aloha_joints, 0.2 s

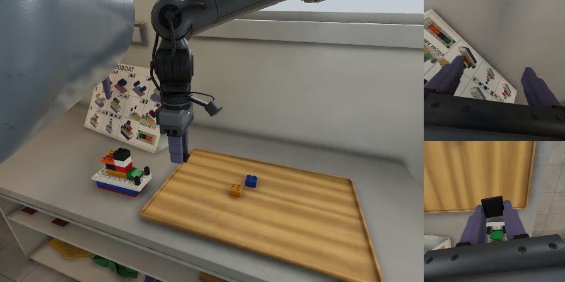R joints 89 40 -113 127 -72 -14 102, 332 -177 153, 0 0 -100, -95 30 0, 31. L joints 43 -11 -3 66 -17 -110 25, 632 113 209, 0 0 -100, 0 100 0, 94. Torso joints 684. Base. Camera -158 -197 451, 87 -10 -47, -11 -99 2
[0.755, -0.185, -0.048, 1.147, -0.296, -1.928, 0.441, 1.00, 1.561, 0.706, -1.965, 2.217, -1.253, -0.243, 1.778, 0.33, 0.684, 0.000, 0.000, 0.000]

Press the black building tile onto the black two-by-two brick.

[0.754, -0.185, -0.047, 1.146, -0.295, -1.927, 0.440, 1.00, 1.601, 0.549, -1.952, 2.126, -1.243, -0.166, 1.884, 0.18, 0.684, 0.000, 0.000, 0.000]
